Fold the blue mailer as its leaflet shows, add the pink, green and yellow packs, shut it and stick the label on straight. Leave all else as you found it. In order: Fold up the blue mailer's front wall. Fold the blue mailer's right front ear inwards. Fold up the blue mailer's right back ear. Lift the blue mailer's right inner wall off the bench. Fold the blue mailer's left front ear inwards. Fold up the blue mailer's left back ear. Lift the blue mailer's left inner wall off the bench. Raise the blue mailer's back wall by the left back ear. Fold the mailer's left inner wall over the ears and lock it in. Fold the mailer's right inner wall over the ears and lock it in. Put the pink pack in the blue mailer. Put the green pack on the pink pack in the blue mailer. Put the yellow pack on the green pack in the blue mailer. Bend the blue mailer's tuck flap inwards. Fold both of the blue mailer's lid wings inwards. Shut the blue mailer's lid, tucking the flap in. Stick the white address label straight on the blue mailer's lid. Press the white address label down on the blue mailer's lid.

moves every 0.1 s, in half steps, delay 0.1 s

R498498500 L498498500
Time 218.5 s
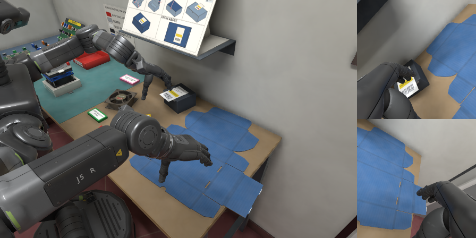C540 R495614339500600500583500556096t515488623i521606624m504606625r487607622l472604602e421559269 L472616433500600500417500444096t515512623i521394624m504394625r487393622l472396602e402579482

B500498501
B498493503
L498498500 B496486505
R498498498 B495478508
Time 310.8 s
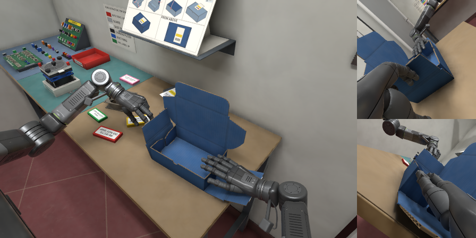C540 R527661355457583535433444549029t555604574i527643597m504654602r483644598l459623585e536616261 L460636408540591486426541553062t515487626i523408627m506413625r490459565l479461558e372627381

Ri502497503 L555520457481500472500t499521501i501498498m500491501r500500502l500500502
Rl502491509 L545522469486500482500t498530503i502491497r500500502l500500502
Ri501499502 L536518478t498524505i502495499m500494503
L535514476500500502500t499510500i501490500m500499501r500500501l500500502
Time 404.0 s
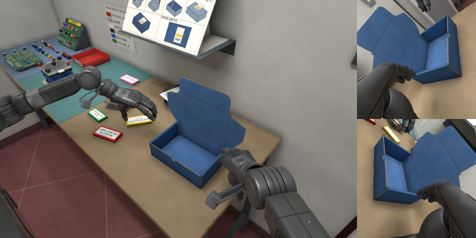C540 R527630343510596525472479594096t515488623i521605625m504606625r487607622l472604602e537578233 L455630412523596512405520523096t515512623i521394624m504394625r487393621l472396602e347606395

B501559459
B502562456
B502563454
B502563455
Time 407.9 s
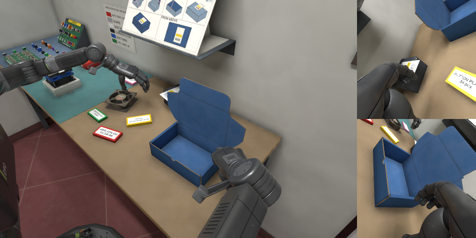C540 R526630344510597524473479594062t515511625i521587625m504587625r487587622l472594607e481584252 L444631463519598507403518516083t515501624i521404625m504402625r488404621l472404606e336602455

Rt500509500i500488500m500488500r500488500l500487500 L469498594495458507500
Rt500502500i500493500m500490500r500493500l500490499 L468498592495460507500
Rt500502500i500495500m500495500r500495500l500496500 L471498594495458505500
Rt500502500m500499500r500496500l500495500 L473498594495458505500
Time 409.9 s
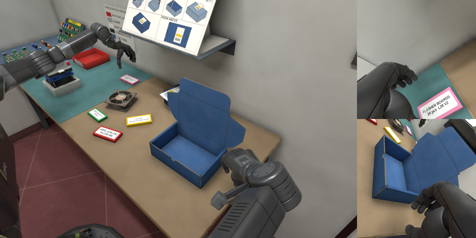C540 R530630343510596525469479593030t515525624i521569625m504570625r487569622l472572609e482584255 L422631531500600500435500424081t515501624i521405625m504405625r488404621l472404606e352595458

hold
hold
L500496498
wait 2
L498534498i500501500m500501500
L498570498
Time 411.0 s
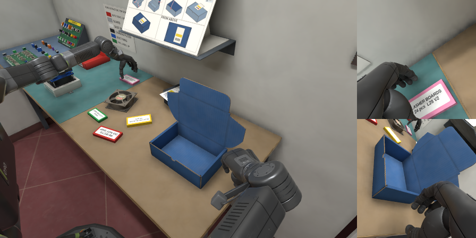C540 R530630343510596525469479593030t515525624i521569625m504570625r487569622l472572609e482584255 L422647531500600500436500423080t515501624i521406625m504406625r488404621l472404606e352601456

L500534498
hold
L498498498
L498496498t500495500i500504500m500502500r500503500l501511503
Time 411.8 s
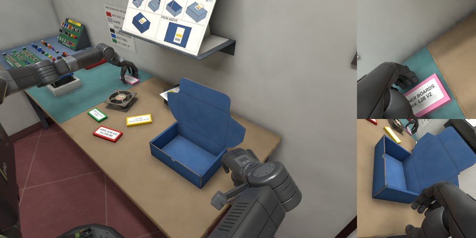C540 R530630343510596525469479593030t515525624i521569625m504570625r487569622l472572609e482584255 L422655531500600500436500423069t515495624i521411625m504410625r488409621l473417609e353604455

Lt500494500i500506500m500505500r500505500l500504500
Lt500495500i500505500m500505500r500505500l500505500
Lt500495500i501505500m500505500r500505500l500505500
Lt500495500i501505500m500505500r500505500l500505500
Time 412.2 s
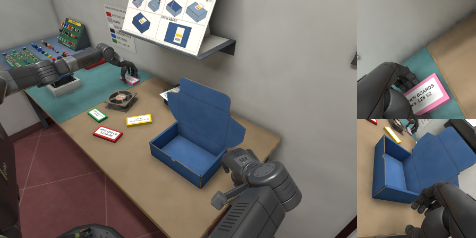C540 R530630343510596525469479593030t515525624i521569625m504570625r487569622l472572609e482584255 L422655531500600500436500423057t515489624i520418625m504416626r488415621l473422609e354604455

Lt500500501i501500500m500505500r500505500l500505500
Lt500501500m500505500r500505500l500505500
Lt500496500i499502500m500500499r500506500l500497500
Lt500489499i499505500m500500499r500504500
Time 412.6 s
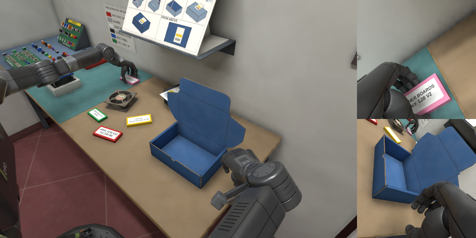C540 R530630343510596525469479593030t515525624i521569625m504570625r487569622l472572609e482584255 L422655531500600500436500423055t515489624i522419625m504421626r488421622l473428609e354604455

Lt501482498i499508499m500501499r500501500
Lt500484498m500503499r500502500
Lt500485498i500509499m500505500r500503499
Ll500501500
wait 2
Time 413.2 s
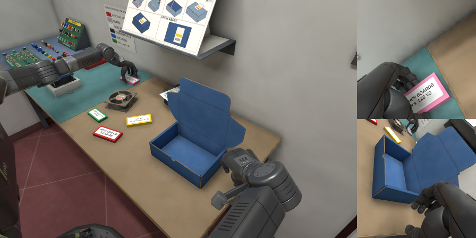C540 R530630343510596525469479593030t515525624i521569625m504570625r487569622l472572609e482584255 L422655531500600500436500423051t516486624i521421625m504421625r487421621l473424609e354604455

L498460498
L500424498e491466511
L500396498
L503400490
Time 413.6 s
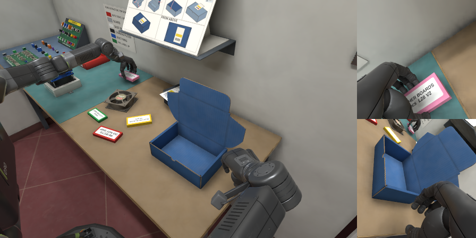C540 R530630343510596525469479593030t515525624i521569625m504570625r487569622l472572609e482584255 L422646531500600500436500423051t516486624i521421625m504421625r487421621l472424609e352601456

L512418464500504500500
R500500498 L527436436500508500500
L534460415500510500500
L539474407500510500500
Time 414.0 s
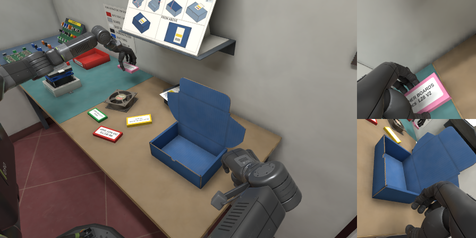C540 R530630343510596525469479593030t515525624i521569625m504570625r487569622l472572609e482584255 L426632523500600500434500425051t516486624i521421625m504421625r487421621l472424609e349596458

L543486400500510500500t499485498m500504499
L546492394498510500500
L546496390498510500500
L546498390498510500500e508508499
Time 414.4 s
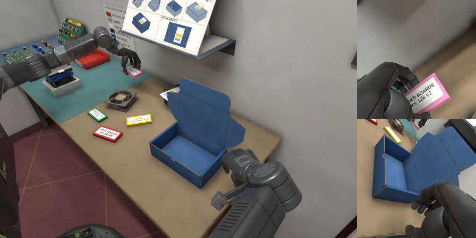C540 R530630343510596525469479593030t515525624i521569625m504570625r487569622l472572609e482584255 L434630504500600500429500430051t516486624i521421625m504421625r487421621l472424609e346598457

L548496390500512500500e516506498
L548494392500512500500
L548494390500512500500
L546496390498510500500
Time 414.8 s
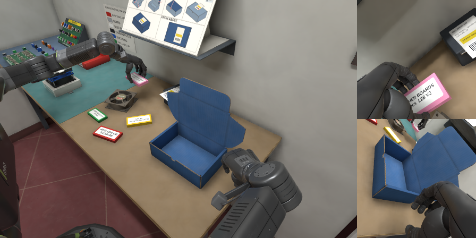C540 R530630343510596525469479593030t515525624i521569625m504570625r487569622l472572609e482584255 L444629483500600501424500435051t515486624i521421625m504421625r487421621l472424609e348600457

L546496392498510500500
L546494392500512500500
L546496390500512500500
L546496390500512500500e559510485
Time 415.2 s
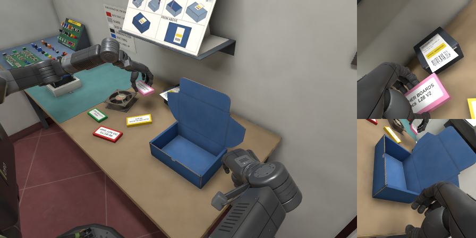C540 R530630343510596525469479593030t515525624i521569625m504570625r487569622l472572609e482584255 L453629462500600501419500441051t515486624i521421625m504421625r487421621l472424609e356603455

L546496392498510500500e562510483
L543496400498510500500e562508481
L528496432
L511498471500504500500t498485498r501503500
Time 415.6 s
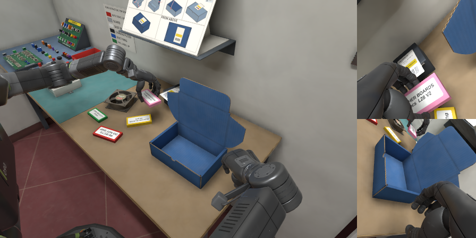C540 R530630342510596525469479593030t515525624i521569625m504570625r487569622l472572609e482584255 L462629442499600500416499446051t515486624i521421625m504421625r487421621l472424609e368605452

hold
L496498500
hold
hold
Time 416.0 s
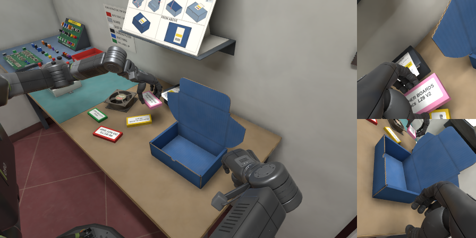C540 R530630343510596525469479593030t515525624i521569625m504570625r487569622l472572609e482584255 L463629441500600500415500447051t514486624i521421625m504421625r488421622l472424609e371605451

hold
L498498502
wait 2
L496498500
Lt501485498
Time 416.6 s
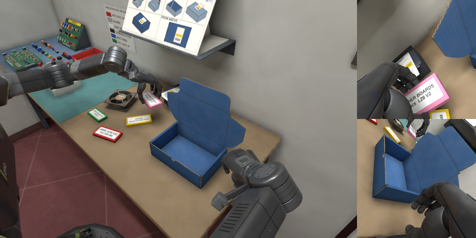C540 R530630342510596525469479593030t515525624i521569625m504570625r487569622l472572609e482584255 L463629441500600500415499447051t514486624i521421625m504421625r488421622l472424609e370605451

hold
B500497503
B498487511
L500498498 B496474522
B495461533
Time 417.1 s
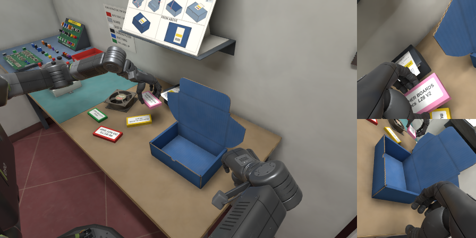C540 R531630344510596525468479592030t515525624i521569625m504570625r487569622l472572609e484584254 L462629441500600499416499446051t515486624i521421625m504421625r488421622l472424609e370605449

L503494488502500500500 B494451541
B493444547
B493441550
B494442550
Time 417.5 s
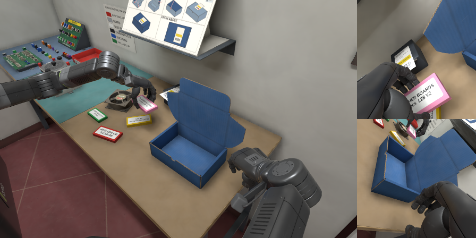C540 R536630343507596526457479588030t515525624i521569625m504570625r487569622l472572609e500584250 L457629432500600500422500437051t515486624i521421625m504421625r488421622l472424609e364606431

B494449545
B495456539
B496467529
B497480517
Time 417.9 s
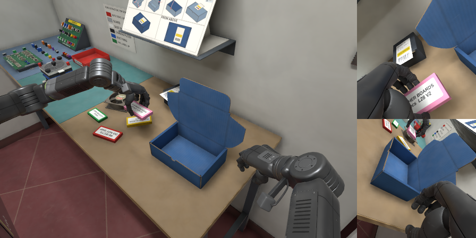C540 R543630345503596527446479581030t515525624i521569625m504570625r487569622l472572609e519584249 L453629423500600500432500427051t515486624i521421625m504421625r488421622l472424609e360606409

hold
hold
hold
hold
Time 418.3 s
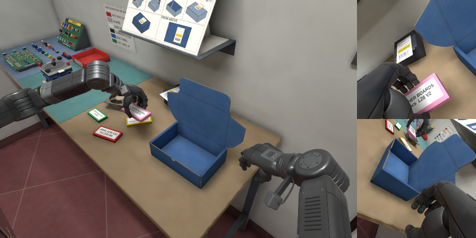C540 R544630346502596527443479580030t515525624i521569625m504570625r487569622l472572609e523584248 L451629421500600500434500425051t515486624i521421625m504421625r488421622l472424609e359606404

hold
hold
hold
hold
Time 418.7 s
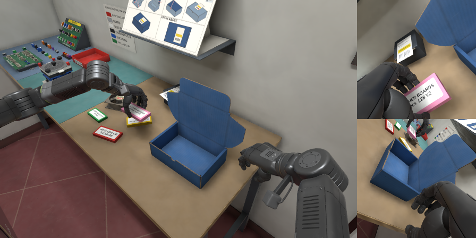C540 R544630346502596527443479580030t515525624i521569625m504570625r487569622l472572609e523584248 L451629421500600500434500425051t515486624i521421625m504421625r488421622l472424609e360606404

hold
L527498477
L559500453
L583500436
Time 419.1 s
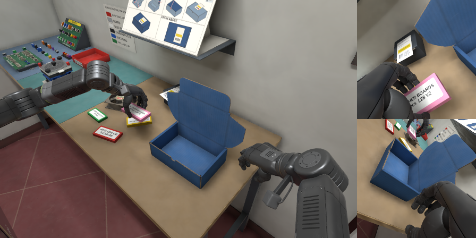C540 R544630346502596527443479580030t515525624i521569625m504570625r487569622l472572609e523584248 L453629420500600500434500425051t515486624i521421625m504421625r488421622l472424609e361606404

L585500434
L587500431
L587500431
L585500434e591492469
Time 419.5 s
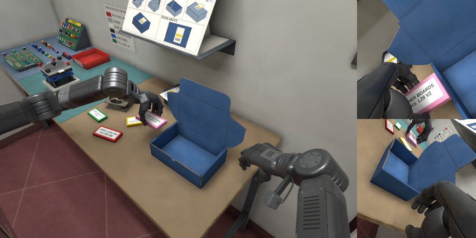C540 R544630346502596527443479580030t515525624i521569625m504570625r487569622l472572609e523584248 L469630408500600500434499425051t515486624i521421625m504421625r488421622l472424609e379607400

L585500434e587488466
L585500434
L583504434
L577518439
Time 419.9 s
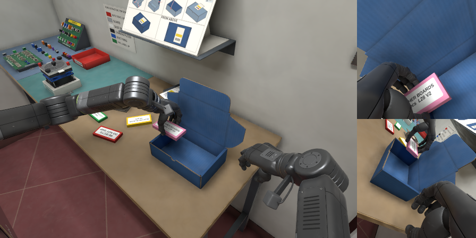C540 R544630346502596527443479580030t515525624i521569625m504570625r487569622l472572609e523584248 L485630397499600500434499425051t515486624i521421625m504421625r488421622l472424609e396606394

L566536448
L542560465
L516578484
L502582496e490536487
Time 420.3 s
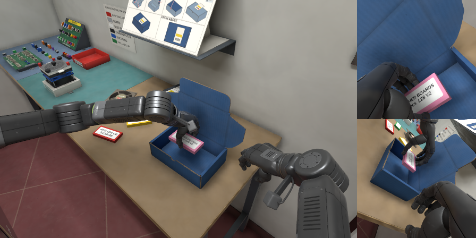C540 R544630346502596527443479580030t515525624i521569625m504570625r487569622l472572609e523584248 L500637385499600500434499425051t515486624i521421625m504421625r488421622l472424609e408607385

L496574500e489530491
L496556502
L498542500t500489499i500506500m500503499r500502500
L498522500t500496500i500502500m500501500r500501500
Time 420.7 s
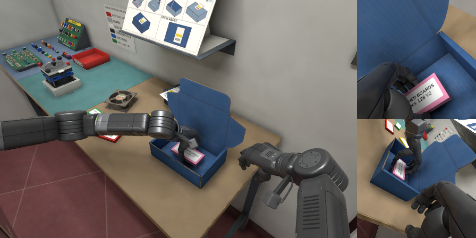C540 R544630346502596527443479580030t515525624i521569625m504570625r487569622l472572609e523584248 L501652385499600500434500425051t515486624i521421625m504421625r488421622l472424609e407613382

Lt500501500i500499500m500499500r500499500l500499500
Lt500501500i500499500m500499500r500499500l500498500
Lt500502500i500498500m500498500r500498500l500497500
Lt500502500i500498500m500497500r500497500l500497500
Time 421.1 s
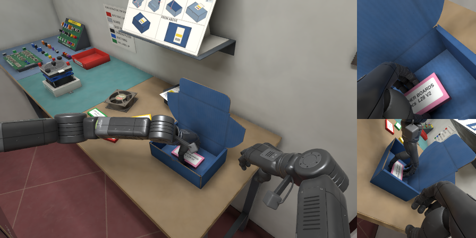C540 R544630346502596527443479580030t515525624i521569625m504570625r487569622l472572609e523584248 L501655385500600500434500425054t515489624i521419625m504419625r488420622l472423609e406614382

Lt500506500i500494500m500494500r500493500l500493500
Lt500506500i500493500m500493500r500492500l500489500
Li500495500m500495500
Lt500502500
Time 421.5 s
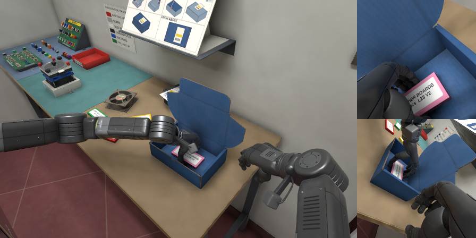C540 R544630346502596527443479580030t515525624i521569625m504570625r487569622l472572609e523584248 L501655385500600500434500425066t515494624i521413625m504413625r488413622l472412609e406614382

Ll500498499
hold
hold
L498458500
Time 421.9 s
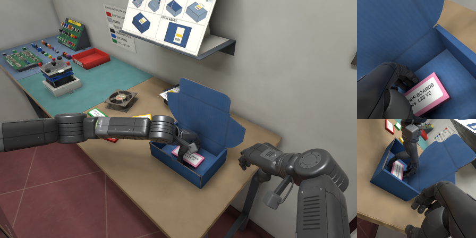C540 R544630346502596527443479580030t515525624i521569625m504570625r487569622l472572609e523584248 L501655385500600500434500425068t515495624i521412625m504412625r488411622l473412610e406614382

L498420500t500502500i500497500m500497500r500497500l500494498
L498396500t500504500i500495500m500495500r500495500l500493498
L490402501t500504500i500495500l499493498e510454517
L468418518
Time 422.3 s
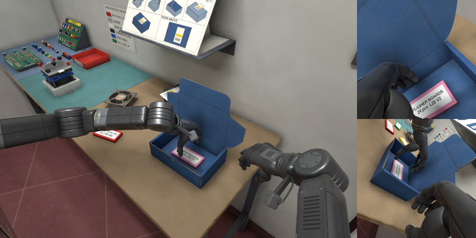C540 R544630346502596527443479580030t515525624i521569625m504570625r487569622l472572609e523584248 L501641385500600500434500425074t515498624i521409626m504408625r487408622l473408608e408610383

L442440537
L416468554
L403486564
L395498567500502500500e401512550
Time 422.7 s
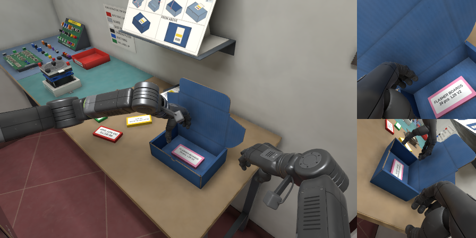C540 R544630346502596527443479580030t515525624i521569625m504570625r487569622l472572609e523584248 L489631392500600500434500425078t515499624i521407625m504407625r488406622l472405607e401606391

L395498567e397506546
L397500564e396504538
L397500566e397502532
L397500566e394498524
